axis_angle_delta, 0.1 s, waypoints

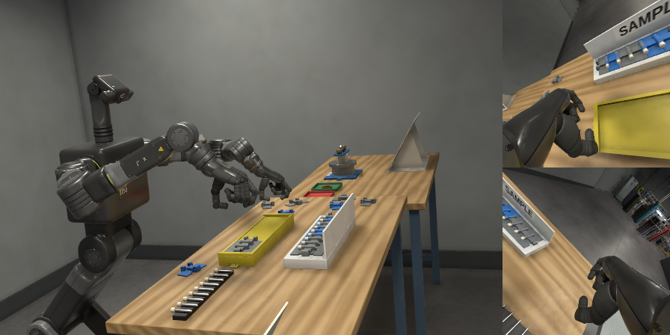R 601 -400 231, 0 0 -100, 99 17 0, 21, tips 17 22 106, 17 73 107, 6 44 74, -10 40 66, -22 39 60. L 520 229 87, 0 -3 -100, -94 -35 1, 22, tips 17 -21 107, 17 -72 108, 7 -43 74, -10 -40 66, -21 -39 59. Base. Camera 1077 -1671 580, -31 93 -18, 95 30 -11

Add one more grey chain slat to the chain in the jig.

right position: 0.0 0.0 0.0; gripper: 2.2; thumb: 0.0 0.0 0.0; index: 0.0 0.0 0.0; middle: 0.0 0.1 0.0; ring: 0.0 0.0 0.1; little: 0.0 0.0 0.0
left position: 0.2 10.2 0.0; rotation: 0.07 0.00 1.00 9.2; gripper: 2.2; thumb: 0.0 0.0 0.0; index: 0.0 0.0 0.0; middle: 0.0 0.0 -0.1; ring: 0.0 0.0 0.0; little: 0.0 -0.1 -0.1
base: 0.0 0.0 0.0
